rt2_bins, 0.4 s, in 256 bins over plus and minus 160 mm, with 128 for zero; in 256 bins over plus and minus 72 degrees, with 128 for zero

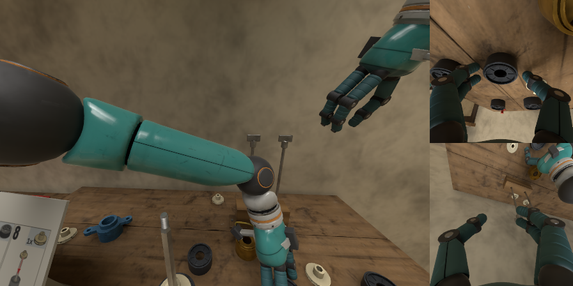R 500 -241 335, 36 14 -92, -37 93 0, 50, tips 0 -34 145, 12 33 147, -12 34 147. L 384 -126 24, -24 -30 -92, 86 -51 -6, 73, tips 0 46 145, 12 -45 147, -12 -45 147. Base. Head 3 17. Camera 201 5 374, 96 5 -29, 5 -100 0

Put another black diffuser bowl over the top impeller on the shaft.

0 128 128 128 128 128 128 154 128 128 128 128 128 128 128 128 128 128 128 128 128 128 128 137 128 116 129 128 136 130 128 124 128 128 128 128 128 128
